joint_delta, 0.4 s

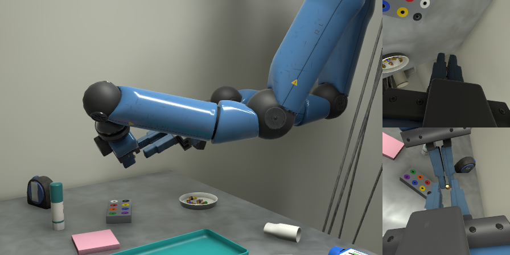R joints -45 8 92 -7 -35 -32, 518 206 138, 69 59 -42, 71 -41 57, 19. L joints 22 20 82 48 -106 40, 554 233 114, 14 -72 -68, 71 -40 57, 7. Torso joints 703. Camera 66 1224 390, 31 -93 -18, -95 -32 0

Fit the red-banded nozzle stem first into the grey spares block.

R500530451495516502496 L500499501500500500493
